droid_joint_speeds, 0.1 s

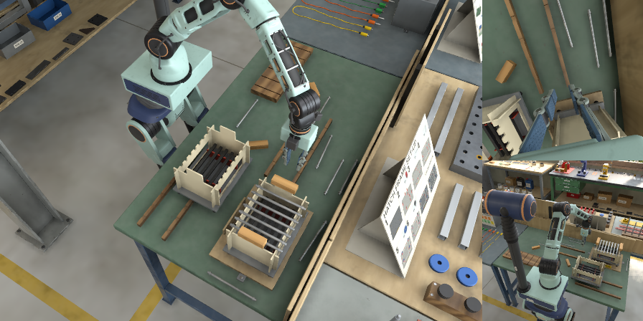R joints -9 43 -27 90 24 52 64, 567 -89 129, -1 1 -100, 100 -2 -1, 32. Torso joints 404. Base. Camera 797 -844 1231, -28 50 -82, 87 49 0

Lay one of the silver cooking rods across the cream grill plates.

[-0.11, 0.55, 0.06, -0.85, 0.01, 0.30, 0.39, 0.77, 0.000, 0.000, 0.000, 0.00]
